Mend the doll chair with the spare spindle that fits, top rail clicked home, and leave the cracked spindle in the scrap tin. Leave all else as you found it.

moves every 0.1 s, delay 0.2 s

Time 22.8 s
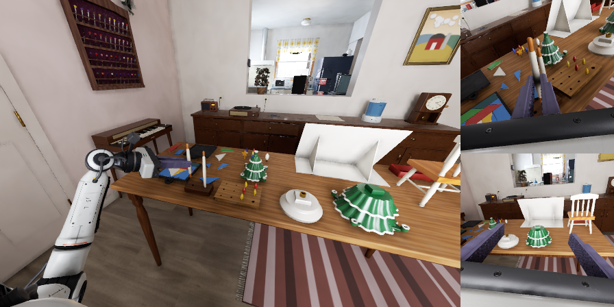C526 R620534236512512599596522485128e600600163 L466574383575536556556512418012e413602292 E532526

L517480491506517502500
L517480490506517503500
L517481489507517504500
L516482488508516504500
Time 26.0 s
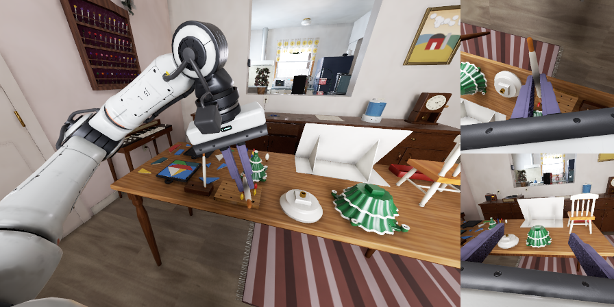C526 R620534236512512598596522485128e600600163 L516559320523596518403524498012e435526330 E532526

L511517475510506513500e538464491
L510515478509505511500e536468488
L508512483507503508500e530475488
L504507491504502504500e517487492
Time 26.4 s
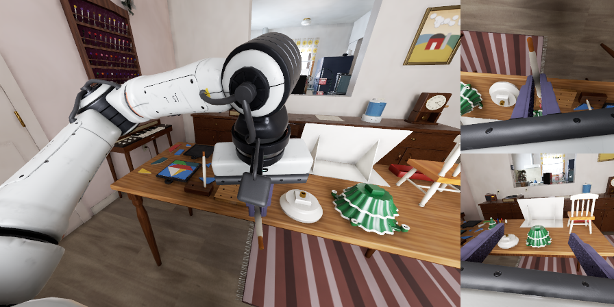C526 R620534236512512598596522485128e600600163 L520566311508595531401506508012e448515328 E532526

L501502497
hold
hold
E498501
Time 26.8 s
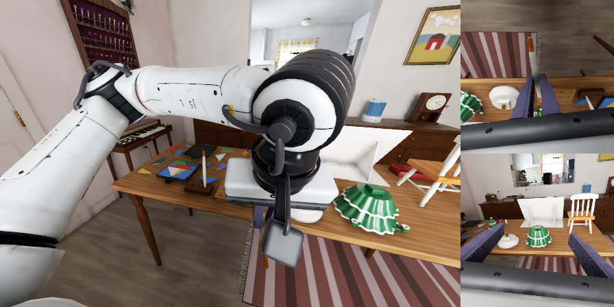C526 R620534236512512598596522485128e600600163 L522568307504593536401500511012e456508324 E532526

E482507
E453519
E420532
E395542
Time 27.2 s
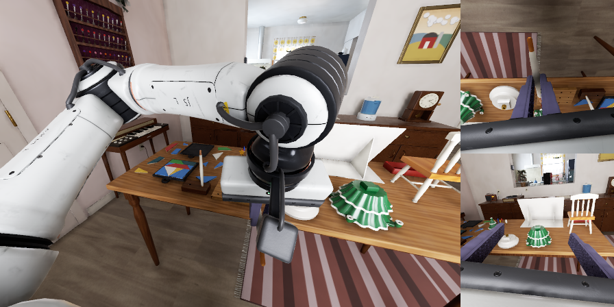C528 R619533244505512599597522492128e605599170 L516567308501593536400500504012e449507321 E528528

E385546
E394542
E420532
hold
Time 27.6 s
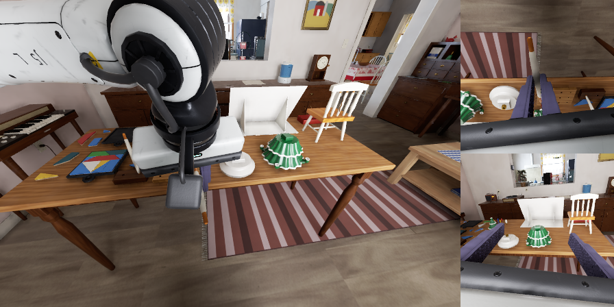C539 R600530295460512591590522537128e620595222 L479563306485593533409500458012e414504287 E501538

hold
hold
hold
hold
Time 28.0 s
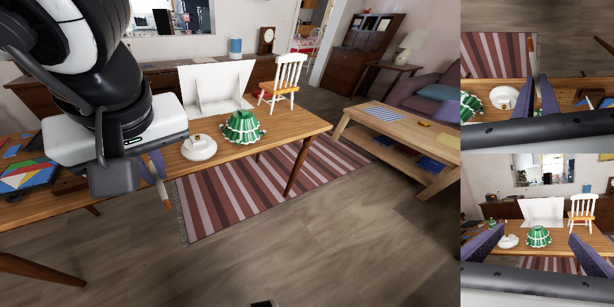C542 R589528309446512583583522551128e620594241 L467562301480593530417500445012e406502272 E492542

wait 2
B500500499
B502500494
B505500487
B507500479
B509500471
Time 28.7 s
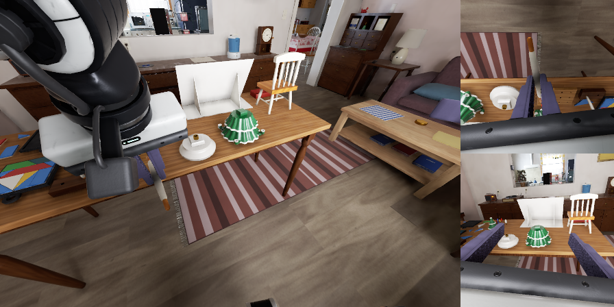C542 R589528310446512583583522551128e620594241 L467562301480593530417500444012e406502273 E492542

R501500499 B512500464
L501500501 B515499457
B517499451
B518499445
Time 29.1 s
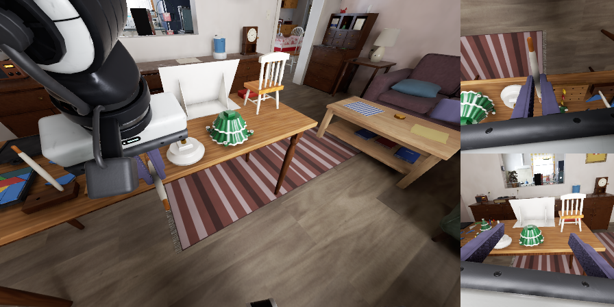C542 R589528309446512583583522551128e620594241 L467562301480593530417500444012e406502272 E492542

B520499439
B522499434
B523498430
B524498426
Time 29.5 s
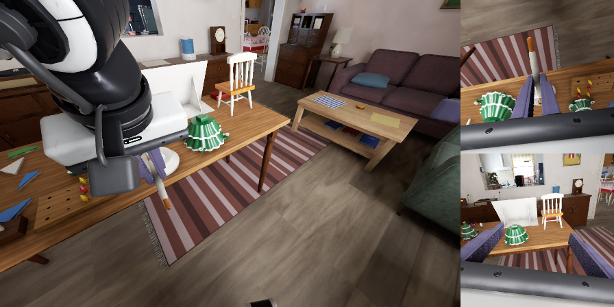C542 R589528309446512583583522551128e621594240 L468562301480593530417500444012e408502276 E492542

R501500500 B526498423
B527498421
R500500500 B527498420
B526498419
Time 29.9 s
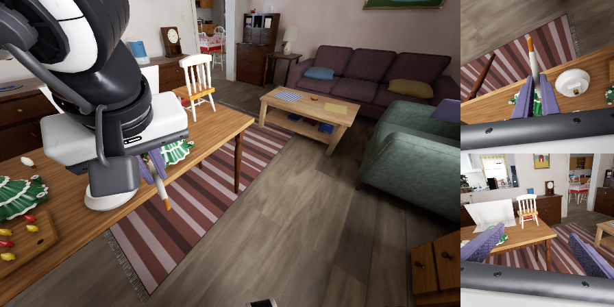C542 R589528309446512583583522551128e621594239 L468562301480593530417500444012e408502277 E492542

B526498418
B527498419
B527498421
B526498423
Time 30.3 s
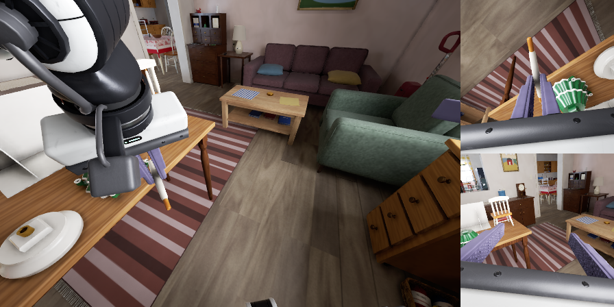C542 R589528309446512583583522551128e621594239 L467562301480593530417500444012e408502277 E492542

B524498426
B523499429
B522499433
B521499438
